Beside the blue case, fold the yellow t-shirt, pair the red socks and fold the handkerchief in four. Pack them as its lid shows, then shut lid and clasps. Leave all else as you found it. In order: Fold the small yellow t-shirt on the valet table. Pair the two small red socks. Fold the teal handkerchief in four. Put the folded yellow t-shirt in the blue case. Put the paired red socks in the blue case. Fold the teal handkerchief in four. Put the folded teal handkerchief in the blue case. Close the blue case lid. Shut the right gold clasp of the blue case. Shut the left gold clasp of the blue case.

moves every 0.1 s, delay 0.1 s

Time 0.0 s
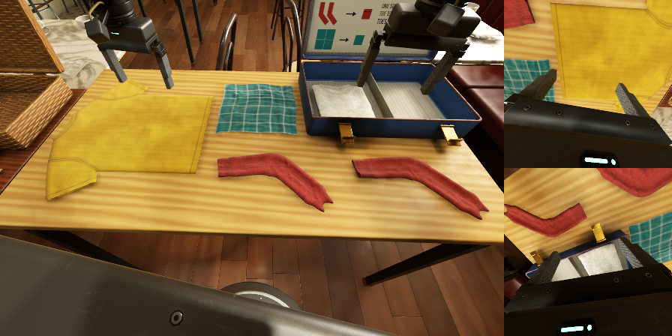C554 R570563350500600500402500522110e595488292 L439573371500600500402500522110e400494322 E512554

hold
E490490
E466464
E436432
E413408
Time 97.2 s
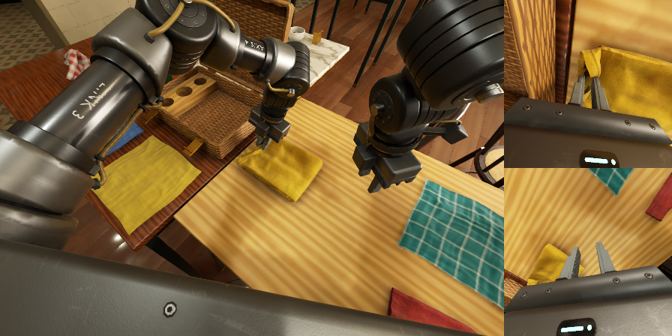C555 R562597313520598504518500402030e598496300 L508634370483598507576517437014e472534340 E510555

L493500506
L494500505
L495500504
L496499503
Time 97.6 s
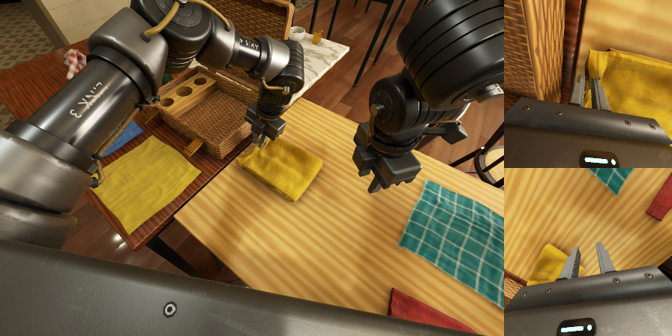C555 R562597313520598504518500402030e598496300 L505634372483598507576517437014e471535340 E510555

L497496503
L497492502
L498490502
L498488502
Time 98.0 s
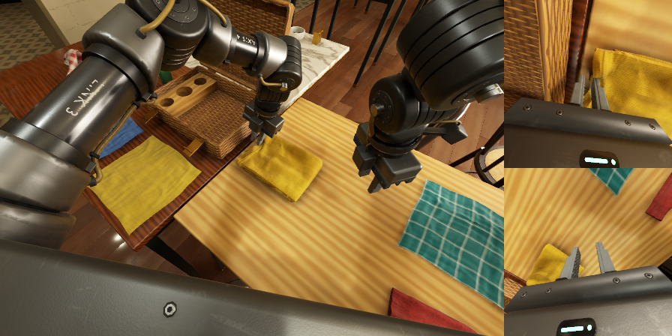C555 R561597313520598504518500402030e598496300 L504632374483598507576517437014e469534341 E510555

L499487502
L500485501
L504483500499500499500
L508478499498500498500
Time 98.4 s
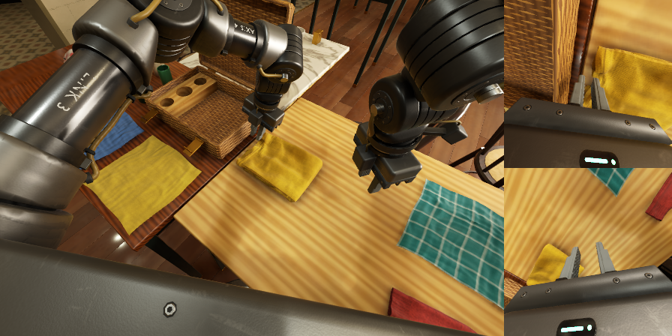C555 R562597313520598504518500402030e598496300 L504626374483598507576517437014e469530340 E510555

L512474497497500496504
L515471494496500495500
L519467494495500493506
L522464493493500492500
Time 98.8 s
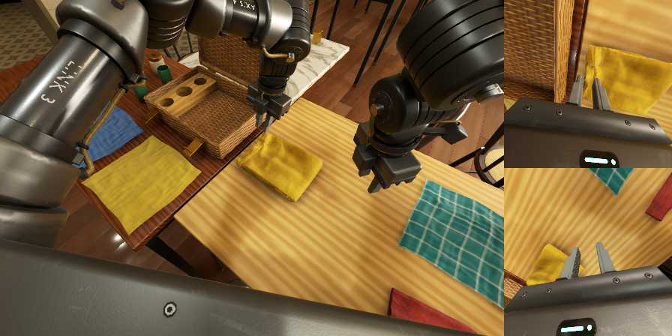C555 R562597313520598504518500402030e598496300 L509615373489599502576510436020e468524339 E510555

L518471494494500494500
L509485496
hold
hold
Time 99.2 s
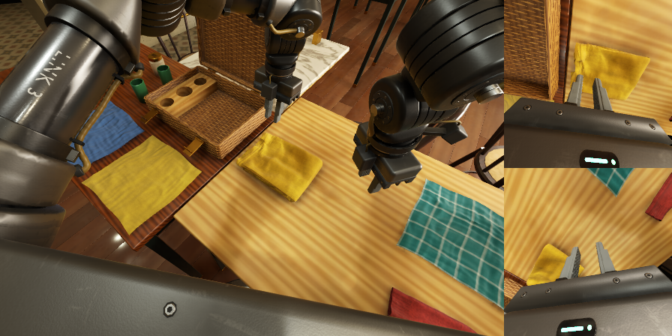C555 R561597313520598504518500402030e598496300 L515605371496600496577501436020e469519337 E510555

hold
hold
hold
B499500506
B497500516
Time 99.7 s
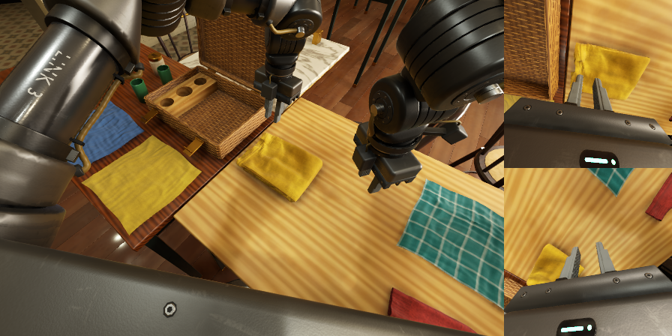C555 R561597313520598504518500402030e598496300 L515606371496600496577500436020e469519337 E510555

B495500529
L498500500 B493500540
R498499500 B492500550
L498500500 B490499559
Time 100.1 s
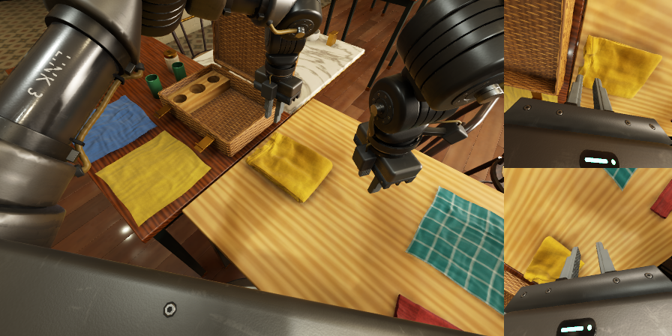C555 R561597313520598504518500402030e598496300 L515606371496600496577501436020e469519337 E510555

R499500500 B488499566
R499500500 B487499572
L499499499 B487499576
B486499579
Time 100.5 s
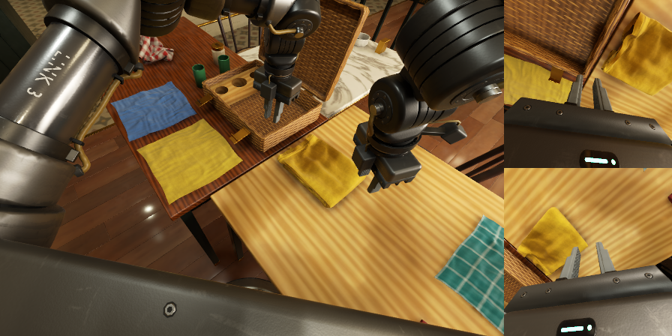C555 R561597313520598504518500402030e598496300 L515606371496600496577500436020e469519337 E510555

B486499580
B486499579
B487499576
B487499573
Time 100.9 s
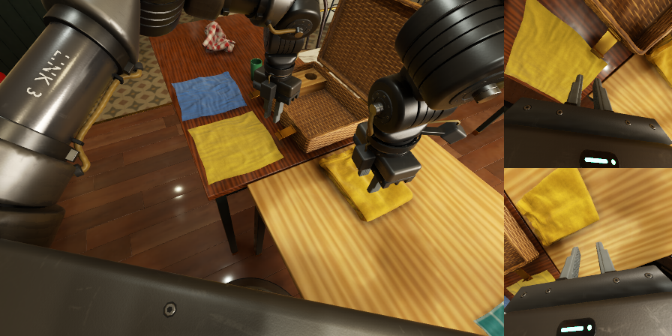C555 R561597313520598504518500402030e598496300 L515606371496600496577500436020e469519337 E510555

B488499566
B490499559
B491499551
B493500540
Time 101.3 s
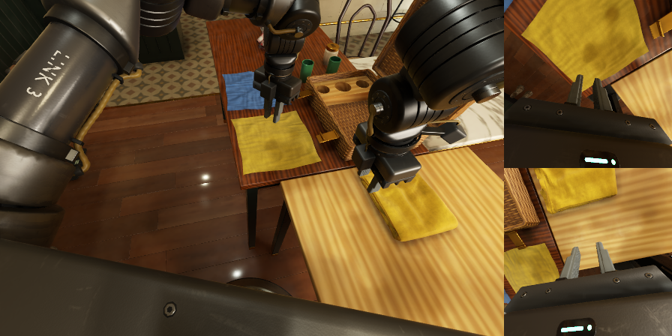C555 R561597313520598504518500402030e598496301 L515606371496600496577500436020e469519337 E510555

L502500500 B495500530
R501500499 B497500518
B498500508
R502500499 L502500500 B494500501
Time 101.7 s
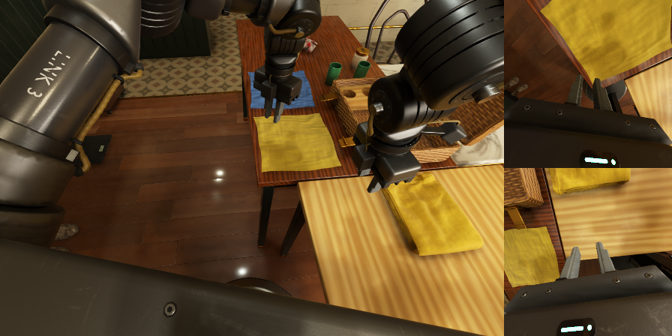C555 R561597313520598504518500402030e599496301 L515606371496600496577500436020e470519337 E510555

B485500499
L500499498 B474500499
B464500499
B455500499
